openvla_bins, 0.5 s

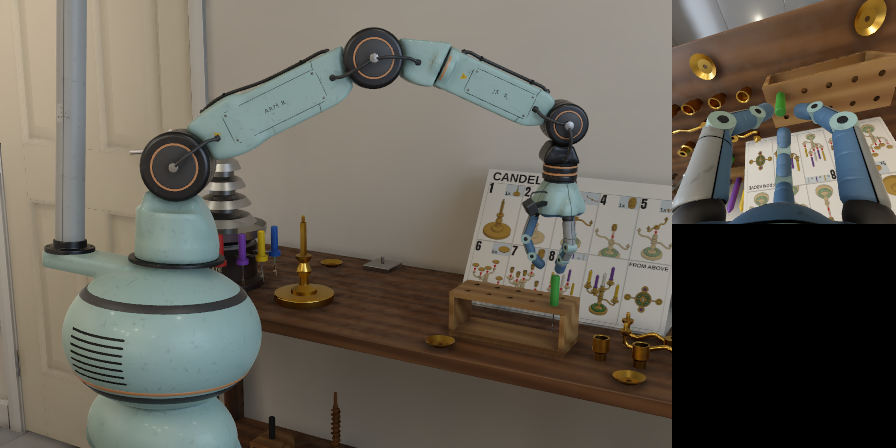R 389 68 1656, -1 97 24, -27 -24 93, 28, tips 0 -22 147, 19 11 146, -19 11 147. Base. Camera 626, 0 -97 -24

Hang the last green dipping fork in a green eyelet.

131 129 128 128 128 128 50 128 128 128 128 128 128 128 128 128 128 128 128
